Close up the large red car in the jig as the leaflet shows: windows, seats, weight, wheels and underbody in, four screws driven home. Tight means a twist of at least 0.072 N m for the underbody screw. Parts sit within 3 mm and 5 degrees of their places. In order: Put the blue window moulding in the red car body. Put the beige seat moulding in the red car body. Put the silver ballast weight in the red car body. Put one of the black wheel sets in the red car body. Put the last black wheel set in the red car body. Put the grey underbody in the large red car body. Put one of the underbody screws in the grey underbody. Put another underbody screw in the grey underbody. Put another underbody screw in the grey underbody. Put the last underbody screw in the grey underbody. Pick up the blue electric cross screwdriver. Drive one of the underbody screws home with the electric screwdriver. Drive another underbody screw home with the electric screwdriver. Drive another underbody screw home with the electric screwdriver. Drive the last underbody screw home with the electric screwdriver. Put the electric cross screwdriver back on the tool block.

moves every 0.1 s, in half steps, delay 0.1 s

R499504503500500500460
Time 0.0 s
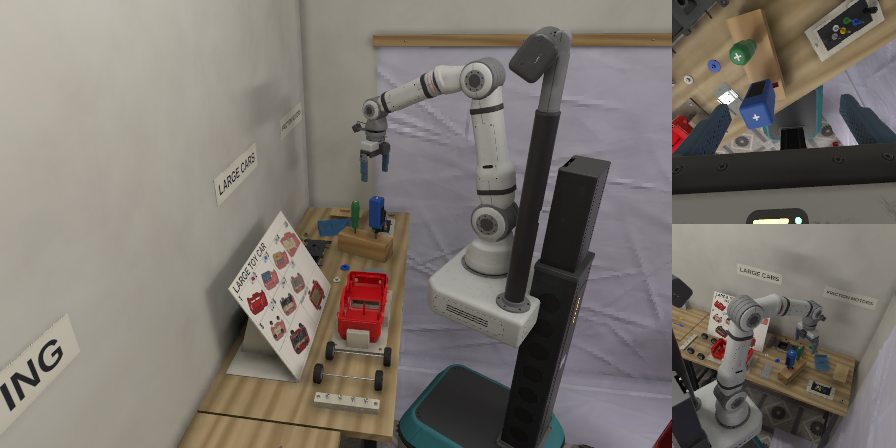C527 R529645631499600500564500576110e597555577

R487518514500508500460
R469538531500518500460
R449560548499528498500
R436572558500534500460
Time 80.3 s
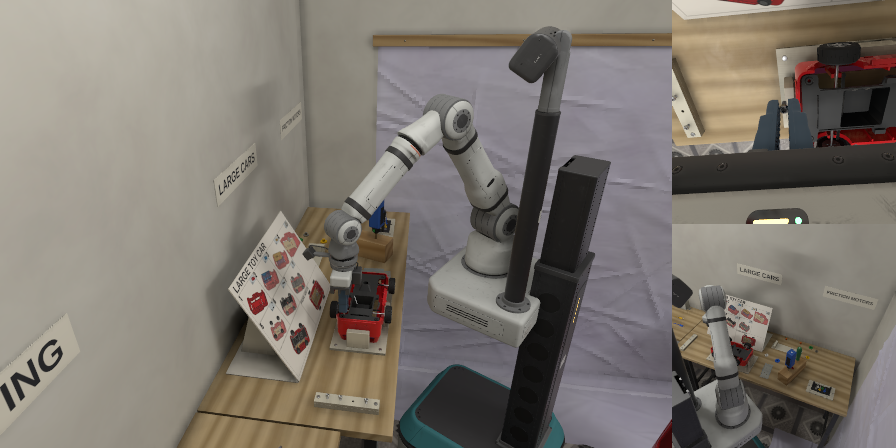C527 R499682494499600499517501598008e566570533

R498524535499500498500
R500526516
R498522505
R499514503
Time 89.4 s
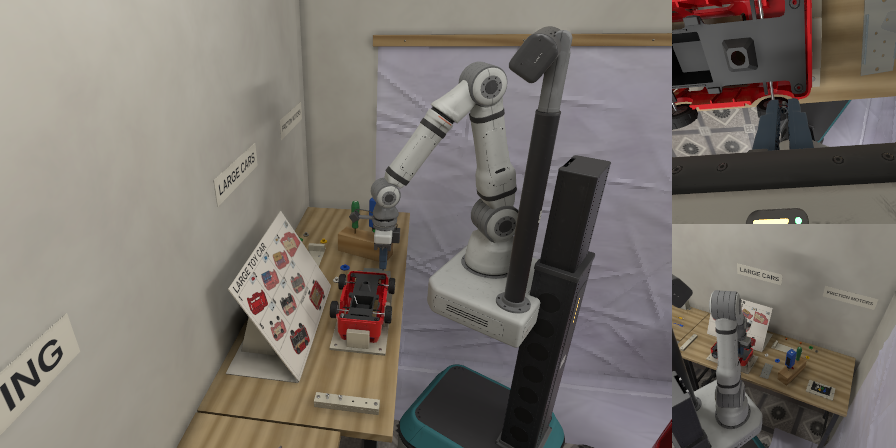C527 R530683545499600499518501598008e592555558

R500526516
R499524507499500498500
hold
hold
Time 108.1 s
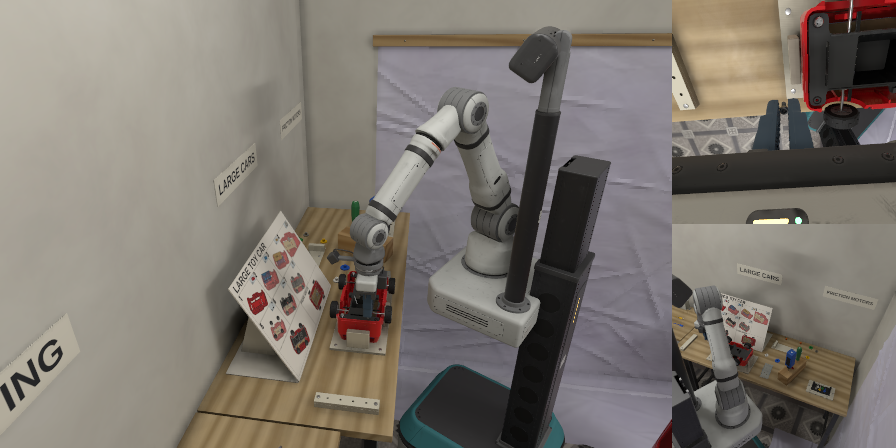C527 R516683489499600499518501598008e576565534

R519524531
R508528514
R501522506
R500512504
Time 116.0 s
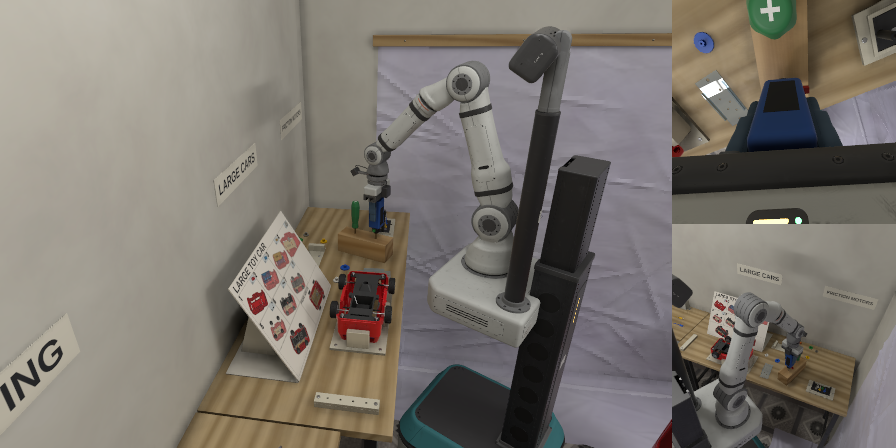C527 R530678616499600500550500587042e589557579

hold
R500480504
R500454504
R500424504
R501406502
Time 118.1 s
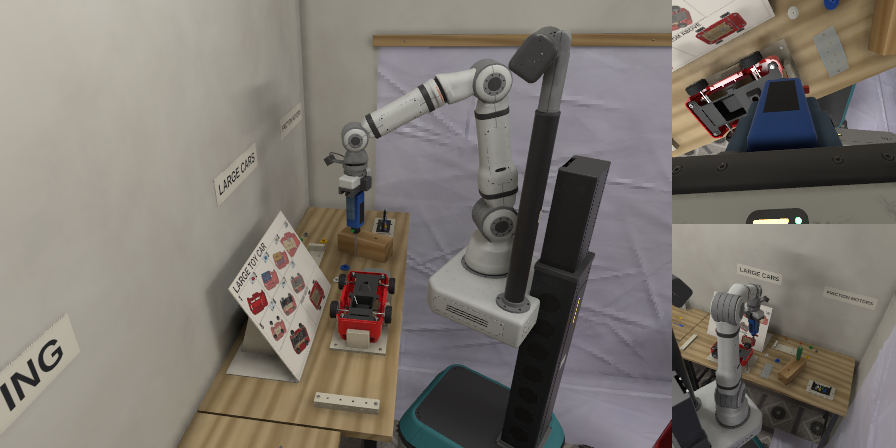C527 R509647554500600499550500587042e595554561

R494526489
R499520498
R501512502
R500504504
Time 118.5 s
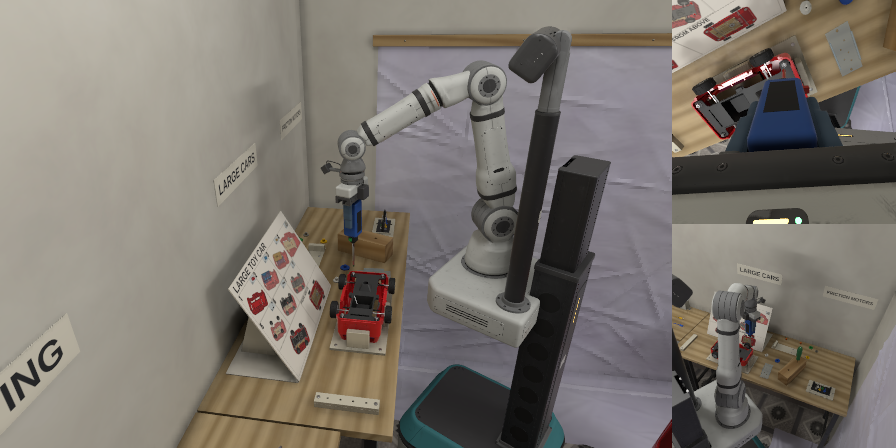C527 R508651552501600499550501587042e593555560

hold
hold
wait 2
R500508504
R498516505
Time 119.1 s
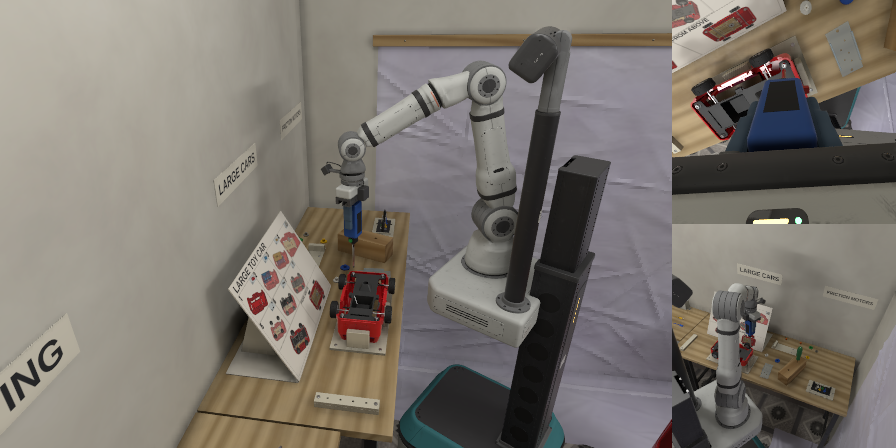C527 R508652552500600499550501587042e593555560

R497520504
R499518503
R502516504
R502514504
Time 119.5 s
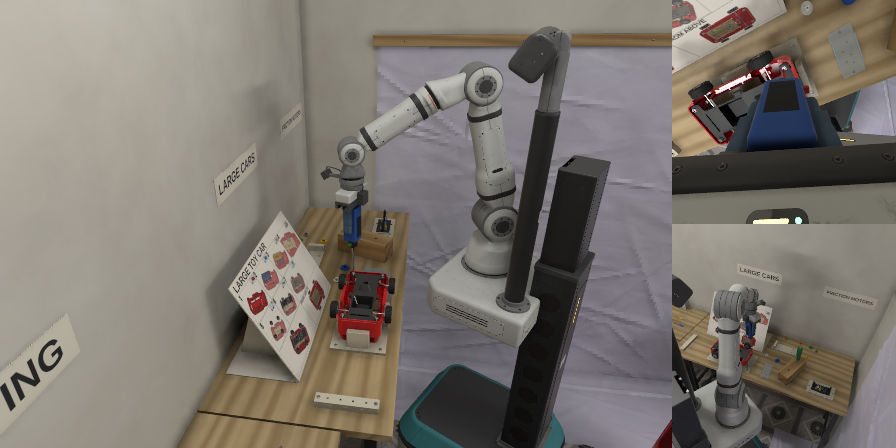C527 R507656552500600499550501587042e591555560

R500514504
R499512503
hold
R499512503
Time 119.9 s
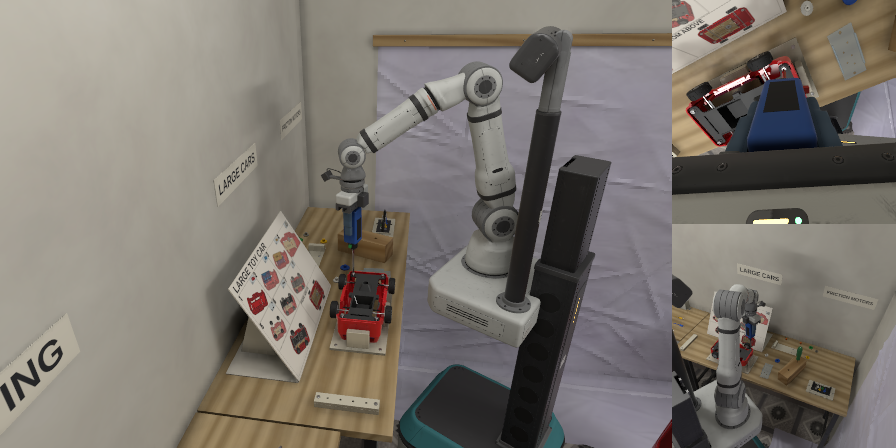C527 R507657552500600499550501587042e590555560

hold
hold
hold
hold
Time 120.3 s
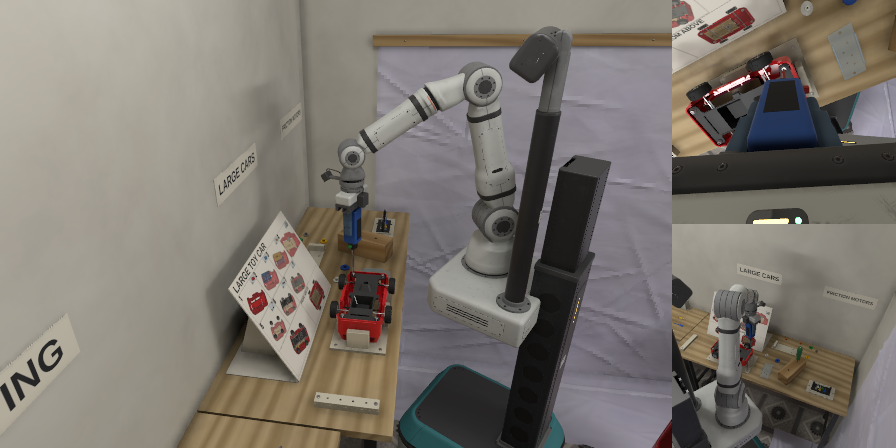C527 R507657552500600499550501587042e590555560

hold
hold
R499512503
hold
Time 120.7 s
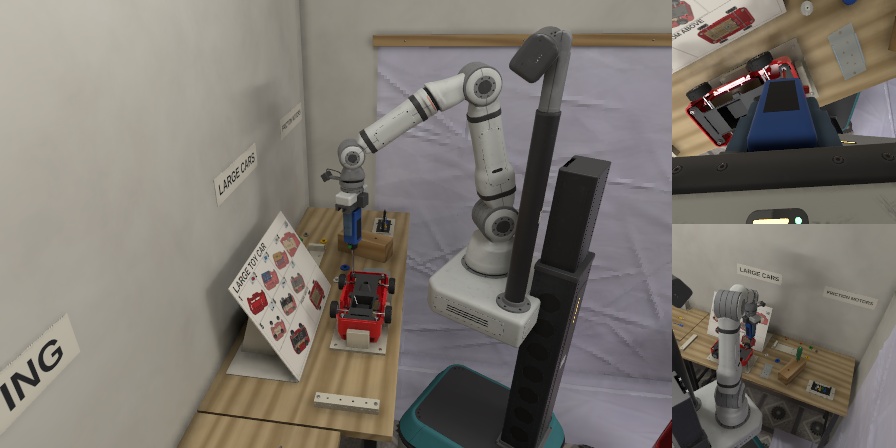C527 R507657552500600499550501587042e590556560

hold
R501512502
hold
R500514504
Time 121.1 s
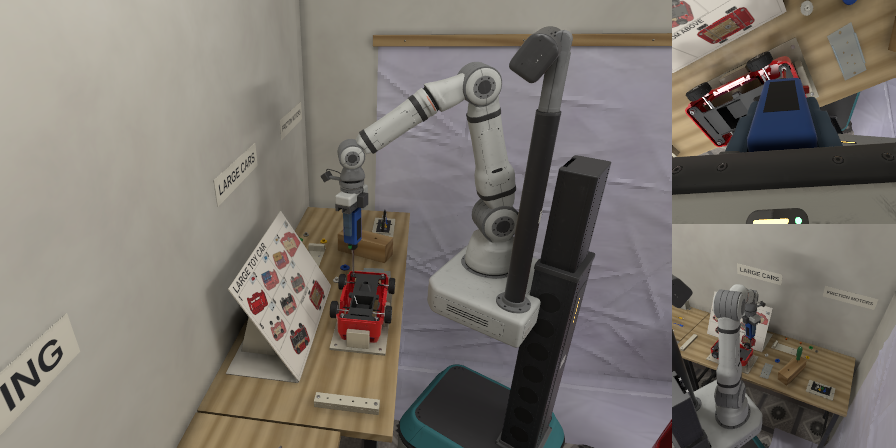C527 R507657552500600499550500587042e590556560

hold
hold
hold
R501512502
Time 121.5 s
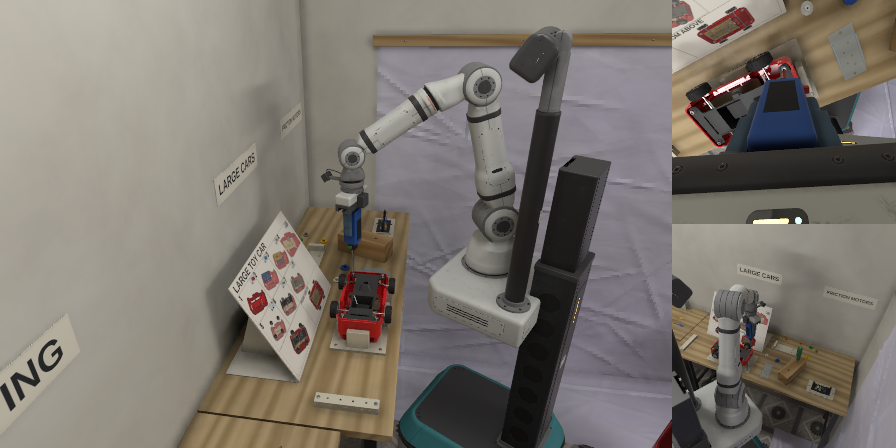C527 R507658552500600499550501587042e590556560

hold
hold
hold
R499512503
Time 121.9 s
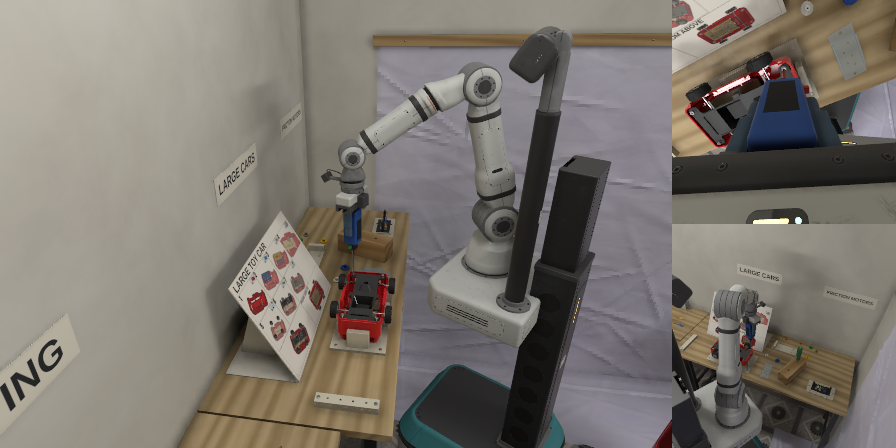C527 R507658552500600499550501587042e590556560

hold
hold
hold
hold
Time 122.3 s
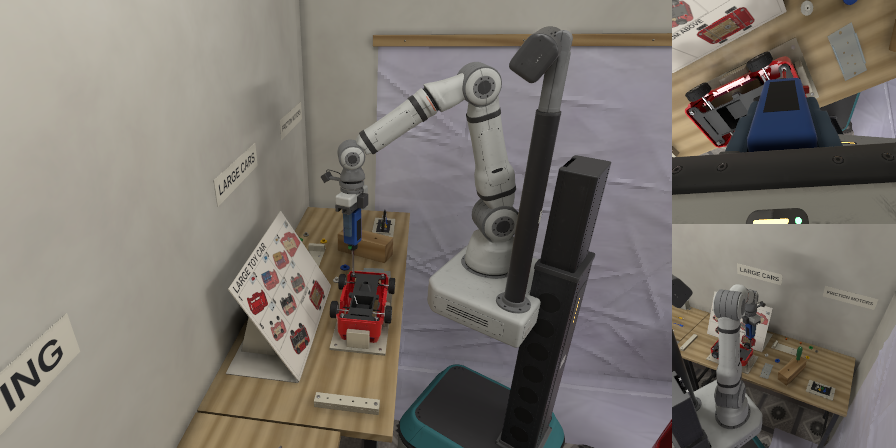C527 R507658552500600499550501587042e590556560

R501512502
hold
hold
R500512504
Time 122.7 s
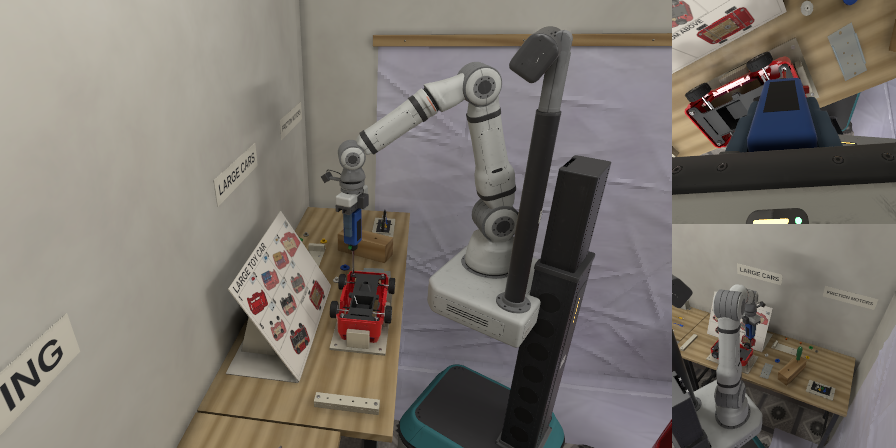C527 R507658552500600499550500587042e590556560

hold
hold
R499512503
hold
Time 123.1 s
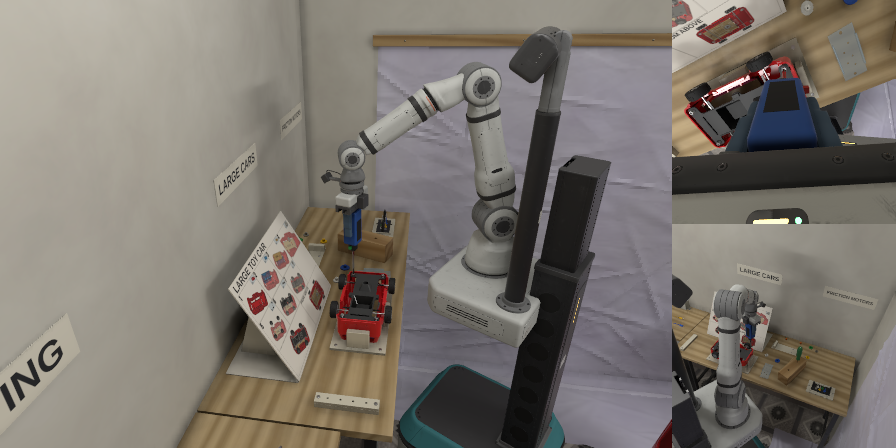C527 R507658552500600499550501587042e590556560

hold
hold
hold
hold
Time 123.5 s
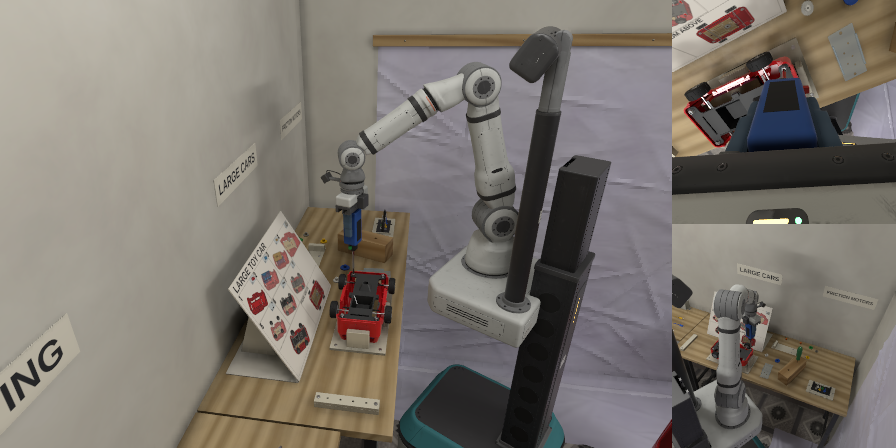C527 R507658552500600499549501587042e589556560

hold
R499514503
hold
hold
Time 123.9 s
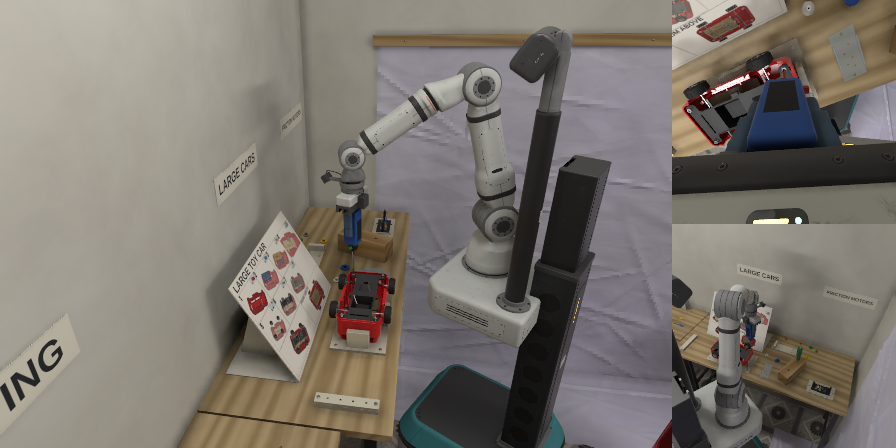C527 R507658552500600499549501587042e590556560

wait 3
R499508503
R499504503500502500500
R499502503498494501500
R499502503498486501500
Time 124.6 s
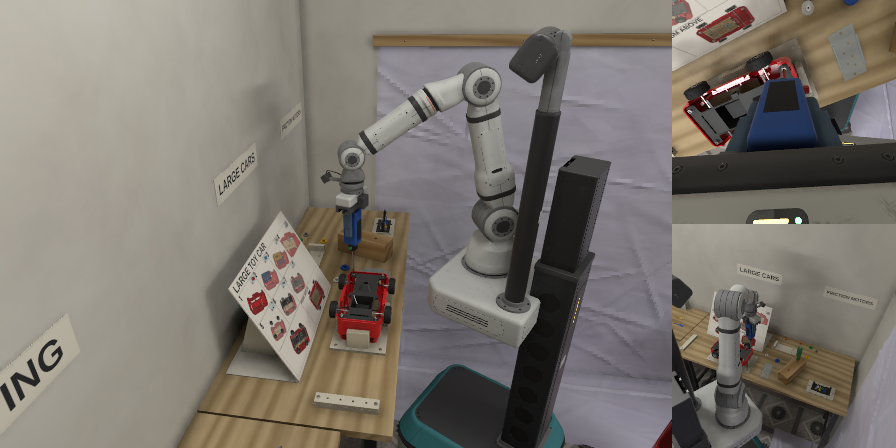C527 R507658552501600499549500587042e590556560

R499496503498486501500
R501486502
R499466498
R498454488
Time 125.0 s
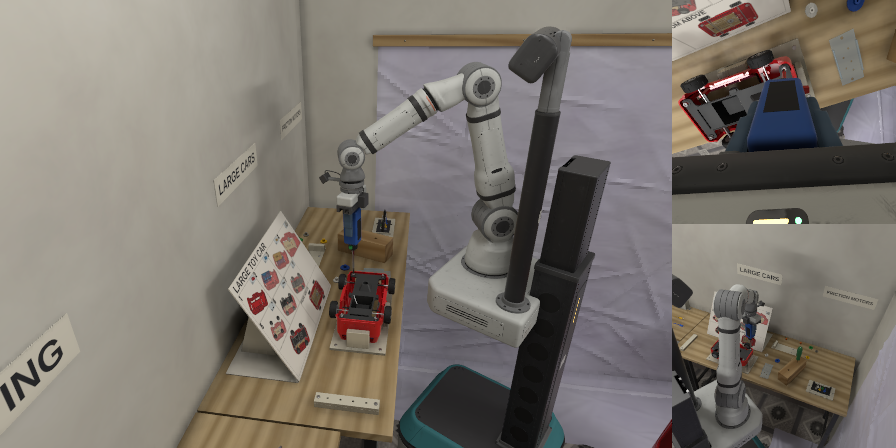C527 R507657552501600499542501591042e590555560

R491464459
R488484427
R483498407
R481502399500500500500
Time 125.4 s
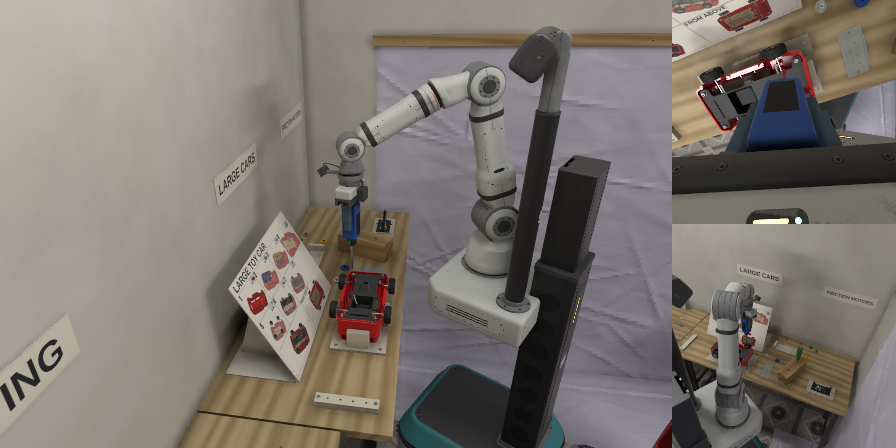C527 R506650543500600499542501591042e591555559

R482502396
R481500394
R481500394
R483502398
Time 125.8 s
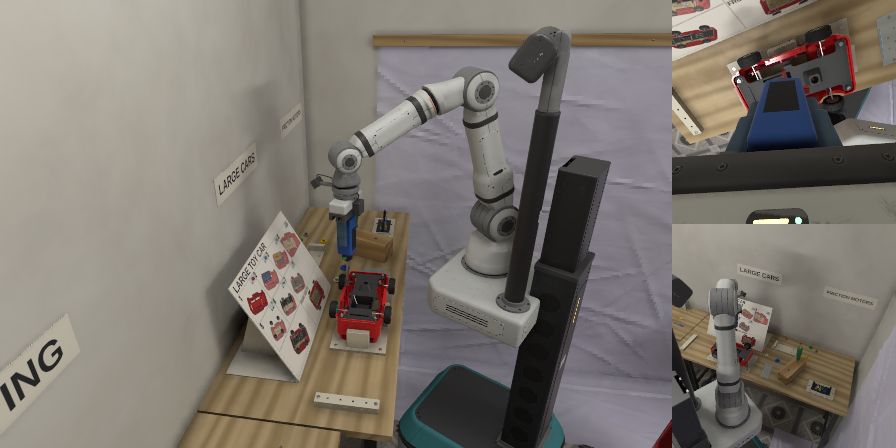C527 R502650519501600499542501591042e583558550

R485502415
R490502435
R494506464
R497512486
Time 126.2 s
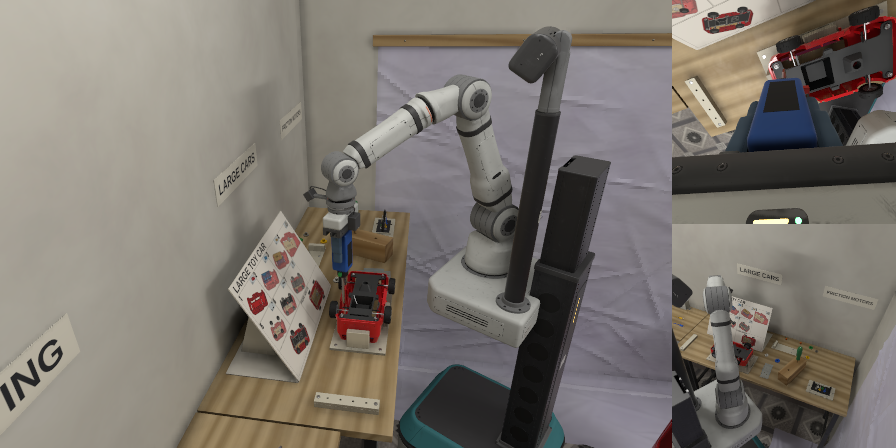C527 R499650503501600499542501591042e579561544

hold
R500504504
R500500504
hold
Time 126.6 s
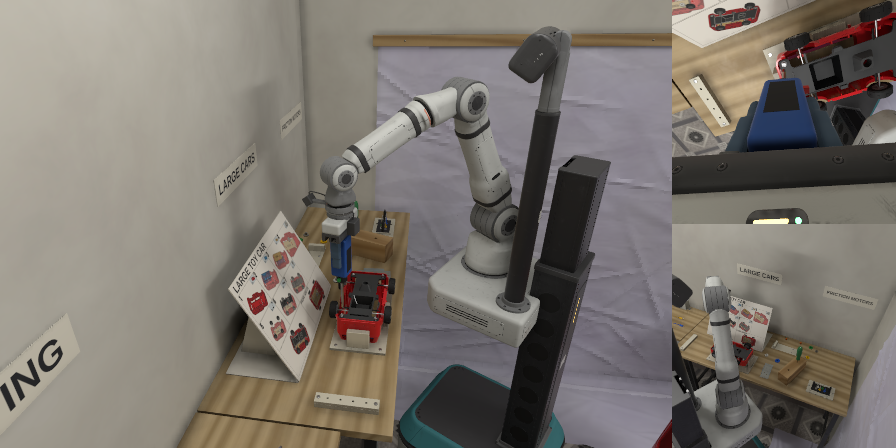C527 R499652500501600499542501591042e577561543

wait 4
R502498504
hold
hold
hold
R497508504
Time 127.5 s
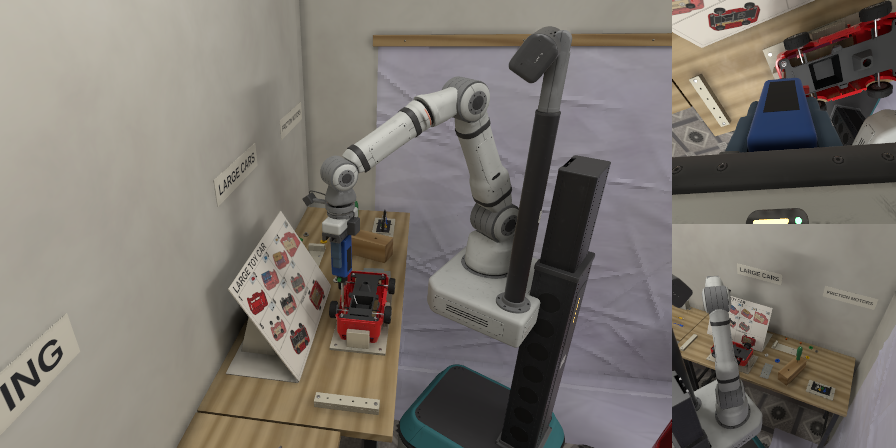C527 R499652500501600499542501591042e578561543

R496516505
R496520505
R498518505
R500516504
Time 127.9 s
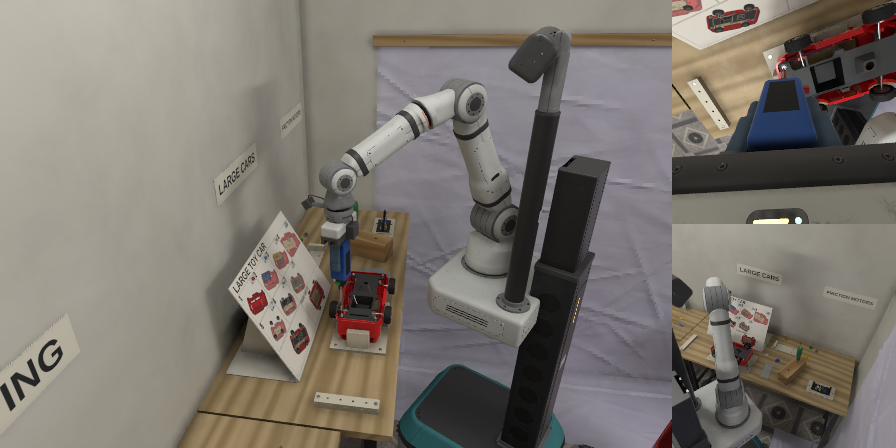C527 R498655501501600499542501591042e576562543

R500514504
R499512503
R502512504
hold
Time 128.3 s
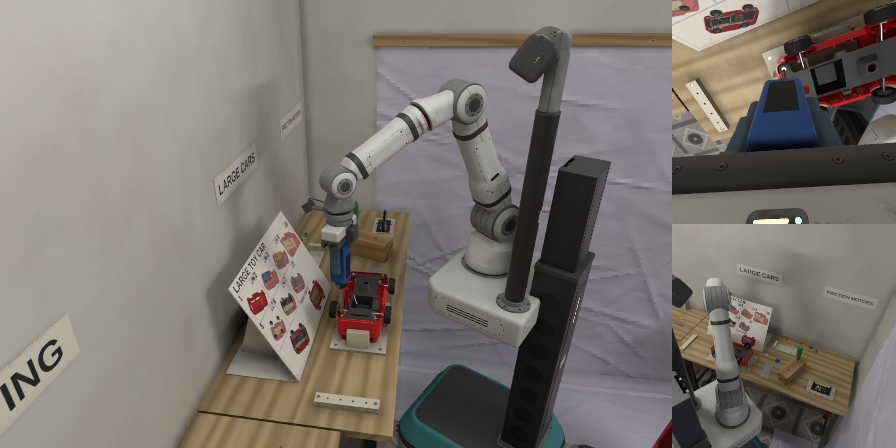C527 R498657501500600499542501591042e576562542

hold
R499512503
hold
hold
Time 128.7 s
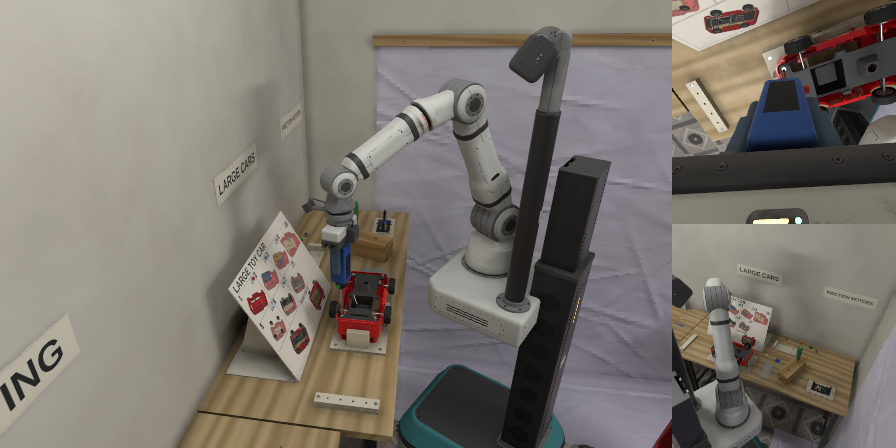C527 R498657501500600499542501591042e576562542

hold
hold
hold
hold
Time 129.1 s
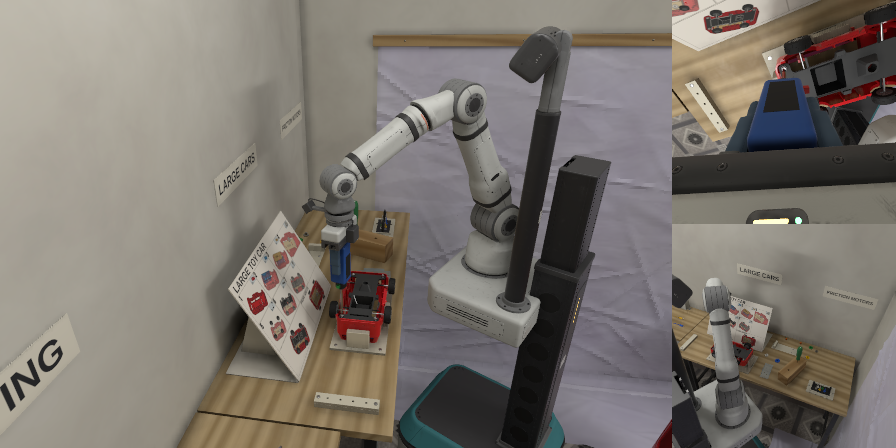C527 R498657501500600499542501591042e575562542

R501512502
hold
hold
R499512503
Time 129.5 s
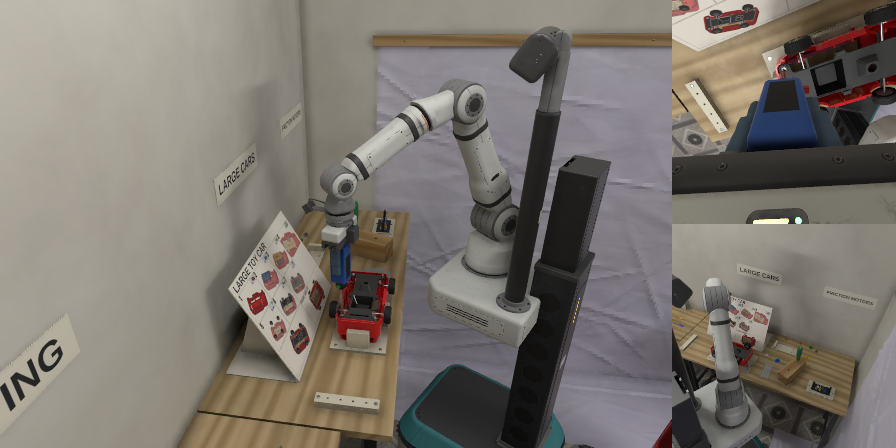C527 R498657501500600499542501591042e575562542

hold
R500512504
hold
hold
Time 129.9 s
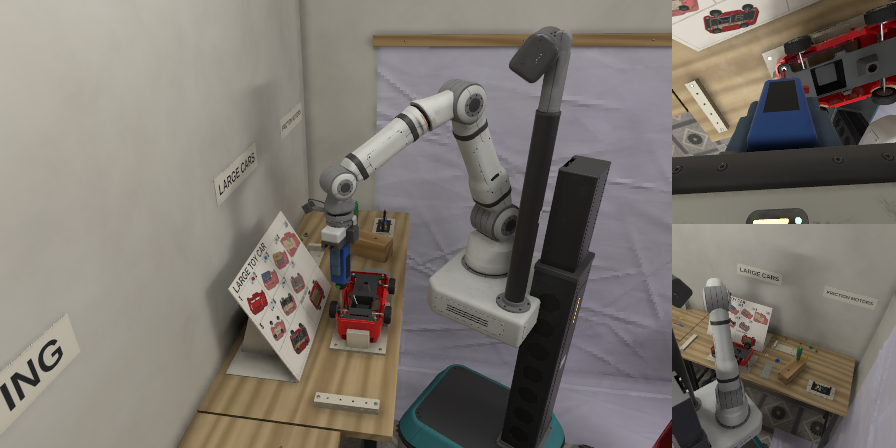C527 R498657501500600498542501591042e575563542

R501512502
hold
hold
hold
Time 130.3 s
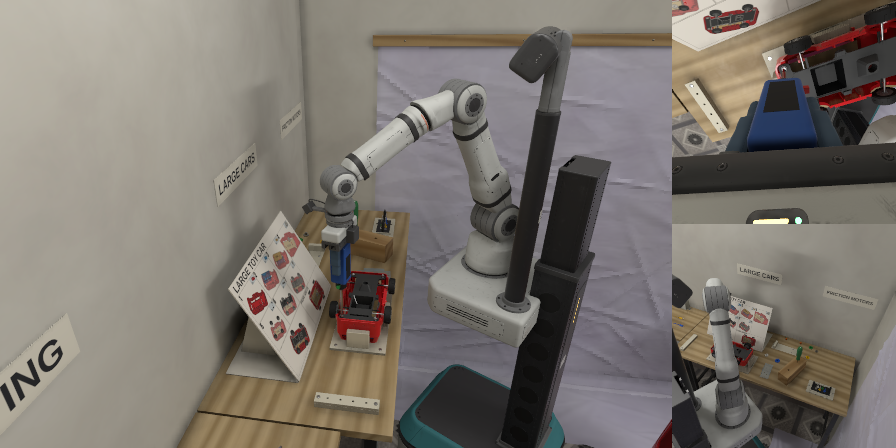C527 R498657501500600499542501591042e575562542

hold
hold
hold
hold
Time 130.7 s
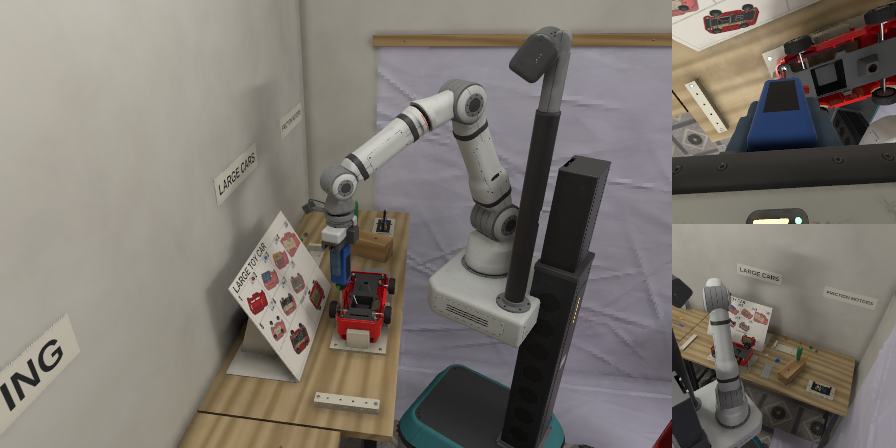C527 R498658501500600499542501591042e575563542

hold
R499512503
hold
hold
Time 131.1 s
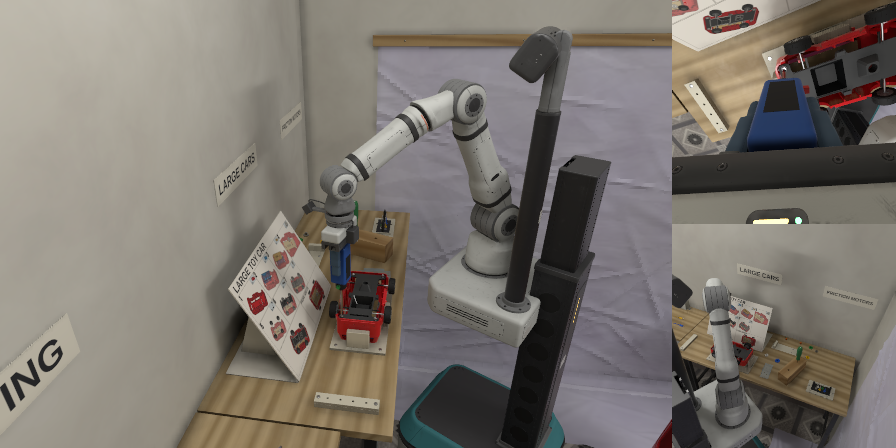C527 R498658501500600499542501591042e575563542

hold
hold
R502512504
hold
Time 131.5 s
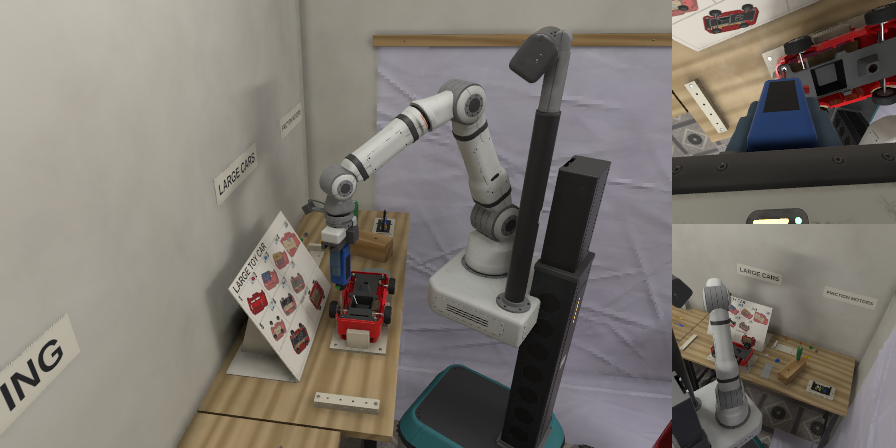C527 R498658501500600499542501591042e575563542

hold
R499512503
hold
hold
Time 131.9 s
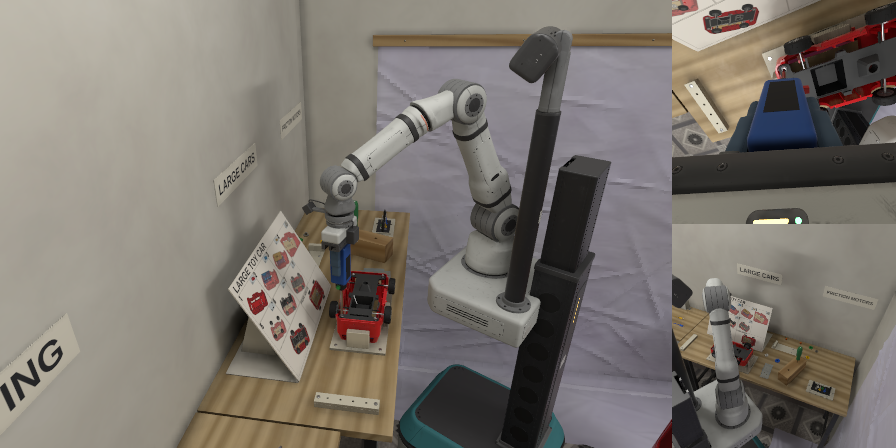C527 R498658501500600499542501591042e575563542

hold
hold
hold
hold
